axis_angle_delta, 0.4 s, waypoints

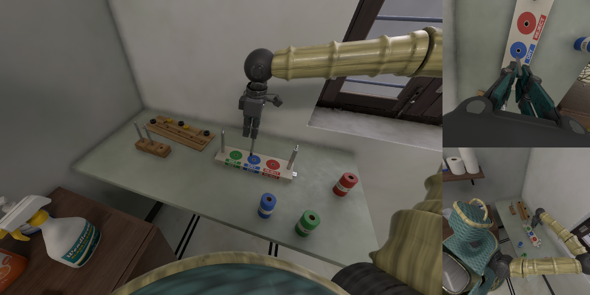R 594 -241 1066, 0 -1 -100, -84 55 -1, 9. Base. Head -13 44. Camera 131 -20 1464, 70 -17 -69, -23 -97 0

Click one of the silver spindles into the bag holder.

position: -0.6 -1.3 -2.3; rotation: 0.05 0.92 -0.38 0.1; gripper: 0.0
base: 0.0 0.0 0.0
